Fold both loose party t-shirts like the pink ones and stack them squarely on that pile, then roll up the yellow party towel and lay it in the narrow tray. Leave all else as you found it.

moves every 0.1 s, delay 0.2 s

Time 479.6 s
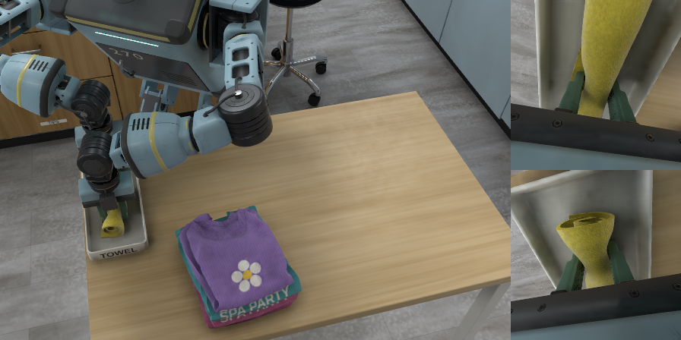C548 R410756482500600500597500524032e339680501 L422756442500600500597500524032e496684453

hold
R500500500500500500509 L500500500500500500509
hold
R500500499500500500509 L500500500500500500509
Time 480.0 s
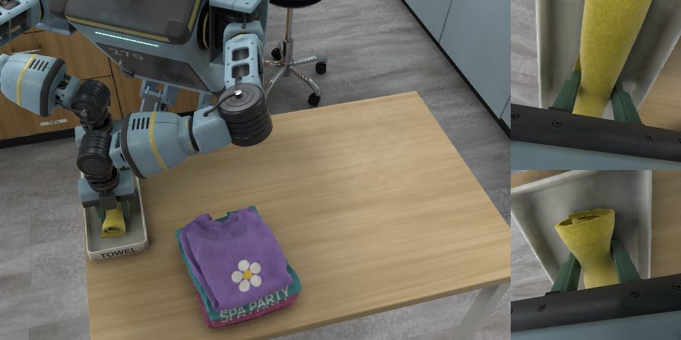C548 R410756482500600500597500524048e339680501 L422756442500600500597500524048e496684453

hold
R500500500500500500509 L500500500500500500509
hold
R500499500
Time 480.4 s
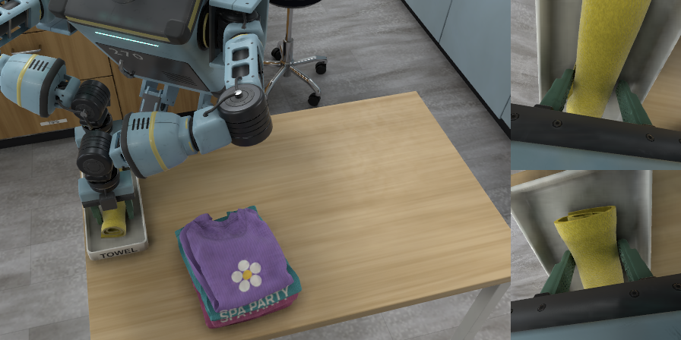C548 R410756482500600500597500524066e339680501 L422756442500600500597500524066e496684453

R500496500 L500497500
R500492500 L500492500
R500487500 L500486500
R500483500 L500482500
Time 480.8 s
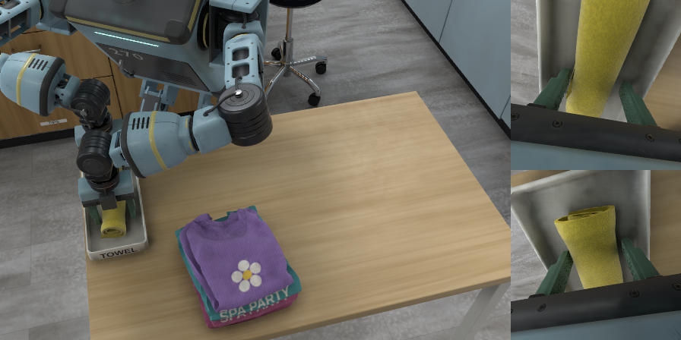C548 R410755482500600500597500524068e339679501 L422755442500600500597500524068e496684453

R500479500 L500479500
R500477500 L500477500
R500478500e499485504 L500478500
R500481500 L500481500
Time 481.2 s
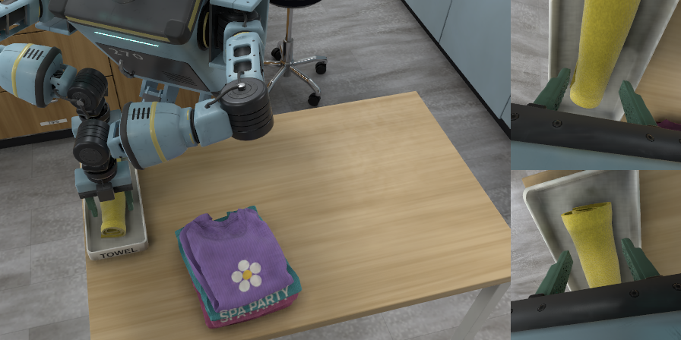C548 R410746482500600500597500524068e338674502 L422746442500600500597500524068e497679454

R500489500 L500488500
hold
hold
R500500500
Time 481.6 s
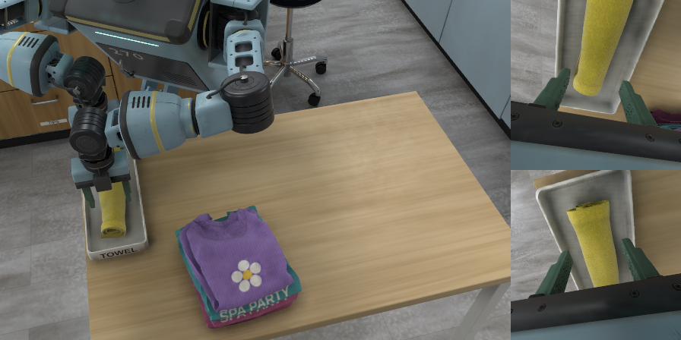C548 R410740482500600500597500524068e338671503 L422740442500600500597500524068e497676454

R500498500500500500508 L500498500500500500508
R499486501 L501486502e502491502
R497473501500500500510 L503473505500500500516e504483504
R495466503 L506466508
R493466504500500500503 L508466510500500500503
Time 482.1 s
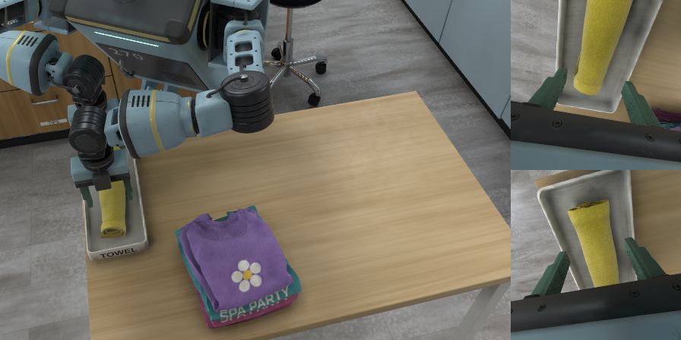C548 R410736482500600500597500524083e337668505 L422736443500600500597500524083e498673455

R488470505 L513470512
R483474505501500501503 L517473516501500500503
R476476506 L524476520
R470477507500500500503e475490522 L530477524500500500503e531486511
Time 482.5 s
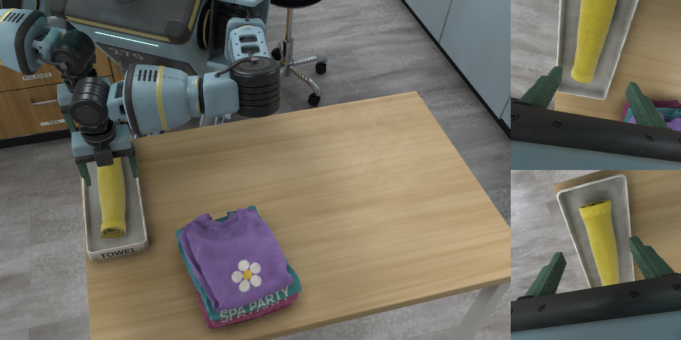C548 R406722484500600500597500524091e332662509 L426722448500600500597500524091e504667458

R465478509e471491526 L535478527
R462479509500500500503e470496527 L539479529500500499503
R459482509e470500528 L541483529
R459485509500500500503e471501530 L542485529501500499503
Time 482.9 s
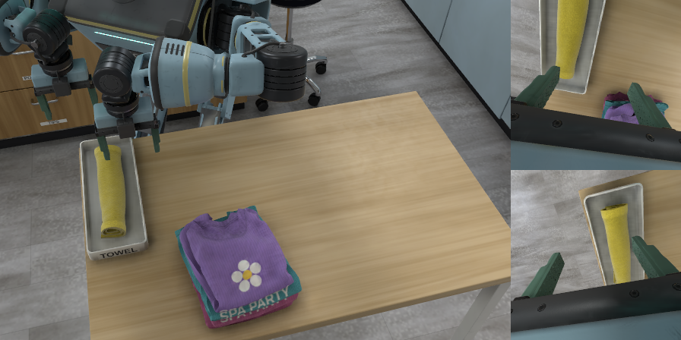C548 R394713487500600500597500524094e323659517 L438713457499600499597501524094e515662462

R460489509 L540488528
R465491507 L535491525
R479495504 L521496515e519509508
R493499501 L508499505
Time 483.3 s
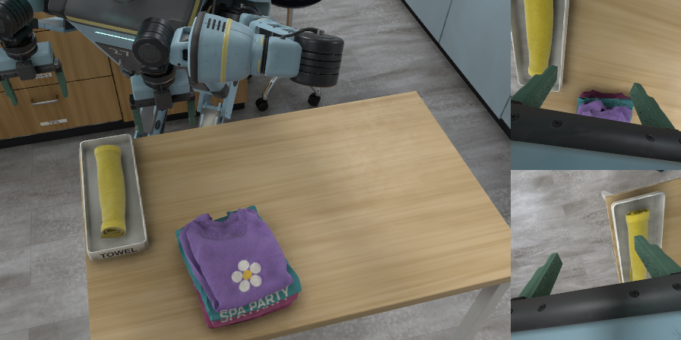C548 R375706491501600500597499524100e308661533 L457706471500600500597500524100e535662472

hold
hold
hold
hold
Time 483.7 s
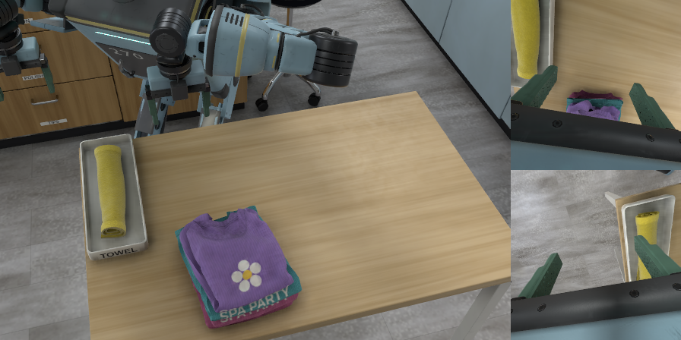C548 R371705492501600500597500525100e307661534 L461705473500600500597500524100e537664472

hold
hold
hold
hold
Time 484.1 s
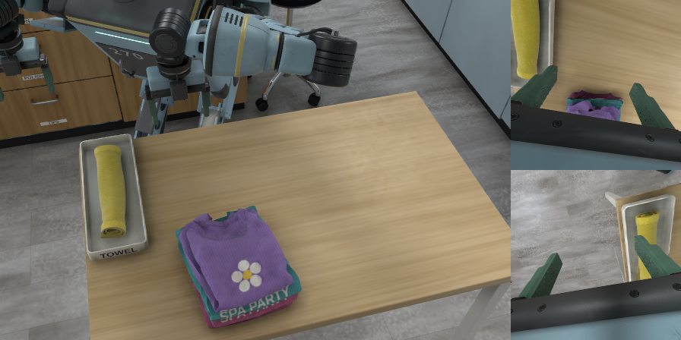C548 R371705492500600500597500524100e307661534 L461705473500600500597500524100e537664472

hold
hold
hold
hold
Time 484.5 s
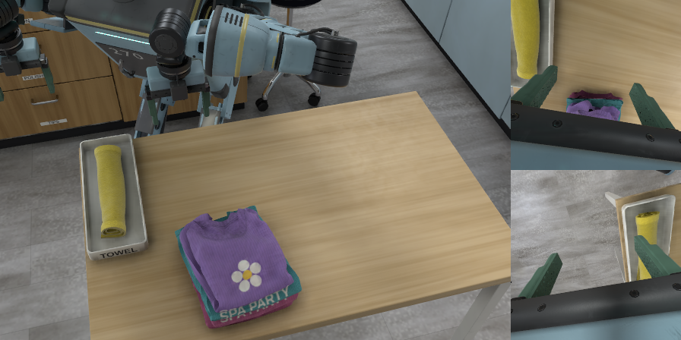C548 R371705492500600500597500524100e307661534 L461705473500600500597500524100e537664472

done
